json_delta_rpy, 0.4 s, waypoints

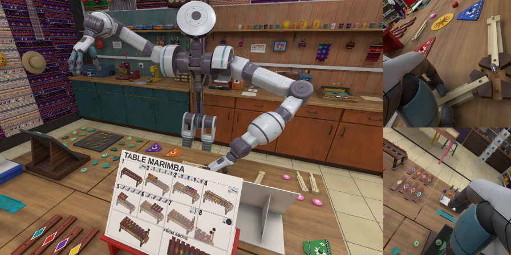R 557 -413 1378, 0 0 -100, 100 0 0, 119, tips 21 -14 152, 30 130 154, 6 130 155. L 485 297 799, 0 -3 -100, -59 80 -3, 11, tips 24 -36 133, 26 -79 135, 8 -55 79. Base. Camera 1330 492 1536, -84 -34 -43, -37 93 1

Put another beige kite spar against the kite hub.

{"right": {"position": {"x": -0.3, "y": 0.0, "z": 0.6}, "rotation": {"roll": -0.1, "pitch": 0.2, "yaw": 0.0}, "thumb": {"thumb_x": 0.0, "thumb_y": 0.1, "thumb_z": 0.0}}, "left": {"position": {"x": -0.5, "y": 1.0, "z": -1.4}, "rotation": {"roll": 0.1, "pitch": 0.1, "yaw": 0.0}, "grip": 0.10, "thumb": {"thumb_x": 0.0, "thumb_y": 1.1, "thumb_z": -0.1}, "index": {"index_x": 0.0, "index_y": -1.0, "index_z": -0.1}, "middle": {"middle_x": 0.0, "middle_y": -0.1, "middle_z": 0.0}}, "base": {"forward": -0.3, "left": 0.3, "turn_left": 0.0}}
